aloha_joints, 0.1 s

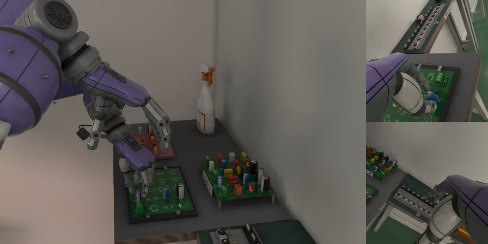R joints 156 65 -71 120 -88 101 -126, 459 -238 285, 0 0 -100, 100 0 0, 96, tips 15 -12 123, 21 106 124, 4 106 125, -13 107 122. L joints 129 40 -93 128 59 -63 54, 472 -1 40, 2 -1 -100, -74 67 -2, 12, tips 15 -28 125, 16 -66 126, 6 -44 71, -10 -40 64. Torso joints 225. Base. Camera 467 -822 546, 14 92 -37, 99 -15 -1
[2.260, 0.690, -1.622, 2.226, 1.033, -1.095, 0.945, 0.13, 0.015, -0.028, 0.125, 0.016, -0.066, 0.126, 0.006, -0.044, 0.071, -0.010, -0.040, 0.064, 2.715, 1.139, -1.231, 2.091, -1.541, 1.766, -2.198, 1.00, 0.015, -0.012, 0.123, 0.021, 0.106, 0.124, 0.004, 0.106, 0.125, -0.013, 0.107, 0.122, 0.225, 0.000, 0.000, 0.000]

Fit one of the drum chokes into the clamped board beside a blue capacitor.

[2.293, 0.700, -1.593, 2.229, 1.093, -1.112, 0.925, 0.13, 0.015, -0.027, 0.125, 0.016, -0.066, 0.126, 0.006, -0.044, 0.073, -0.010, -0.040, 0.066, 2.715, 1.138, -1.231, 2.091, -1.541, 1.766, -2.198, 1.00, 0.015, -0.012, 0.123, 0.021, 0.106, 0.124, 0.004, 0.106, 0.125, -0.013, 0.107, 0.122, 0.225, 0.000, 0.000, 0.000]
